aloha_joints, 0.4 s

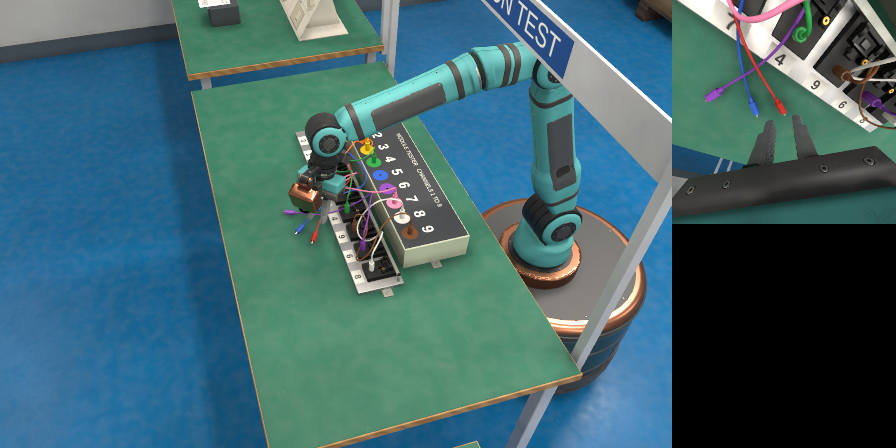R joints -6 12 95 11 65 -52, 793 114 878, 13 18 -97, -81 59 0, 24. Base. Camera 925 1175 1962, -11 -68 -72, -99 17 0
[-0.104, 0.205, 1.657, 0.185, 1.132, -0.904, 0.22, 0.000, 0.000, 0.000]

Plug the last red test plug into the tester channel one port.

[-0.104, 0.213, 1.649, 0.179, 1.147, -0.928, 0.22, 0.000, 0.000, 0.000]
